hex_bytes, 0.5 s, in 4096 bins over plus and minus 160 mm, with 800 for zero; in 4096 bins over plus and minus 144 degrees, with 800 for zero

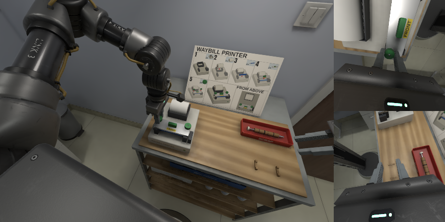R 417 405 217, -67 71 22, 31 0 95, 36. L -33 484 388, 0 100 0, -38 0 -93, 26. Base. Camera 605, 0 75 66, 100 0 0

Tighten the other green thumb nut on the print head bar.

800800800800800800ACB800800800800801B2ADF8800800800
